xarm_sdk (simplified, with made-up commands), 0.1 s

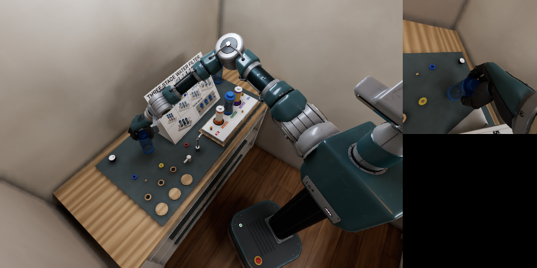R 517 -532 165, 1 0 -100, 94 -35 1, 50, tips 15 16 124, 22 80 125, 4 82 126, -13 75 122, -28 88 110. Base. Camera 480 54 954, -22 -52 -82, -92 39 0
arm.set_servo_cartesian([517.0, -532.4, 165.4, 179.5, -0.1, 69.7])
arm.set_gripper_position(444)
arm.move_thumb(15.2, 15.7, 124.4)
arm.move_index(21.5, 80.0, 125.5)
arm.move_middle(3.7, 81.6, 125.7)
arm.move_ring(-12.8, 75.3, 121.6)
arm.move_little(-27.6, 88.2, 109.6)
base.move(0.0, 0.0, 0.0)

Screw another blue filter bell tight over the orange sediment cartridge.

arm.set_servo_cartesian([486.7, -516.9, 174.9, 179.5, -0.2, 76.2])
arm.set_gripper_position(314)
arm.move_thumb(16.7, 37.4, 120.2)
arm.move_index(21.0, 66.5, 123.5)
arm.move_middle(3.9, 72.9, 124.3)
arm.move_little(-27.7, 89.3, 109.5)
